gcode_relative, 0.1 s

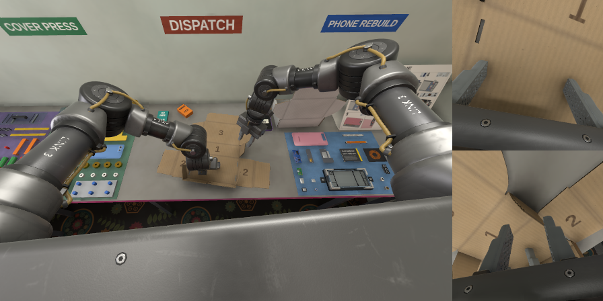R 521 -130 92, -13 20 -97, -75 -66 -3, 41. L 452 50 17, 32 -4 -95, -14 -99 0, 98. Base. Head -6 60. Camera 113 -6 732, 50 -5 -87, -10 -100 0

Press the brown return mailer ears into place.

T1 G91 G1 X2.3 Y-0.7 Z-9.1 A3.7 B0.1 C8.5 S29.5
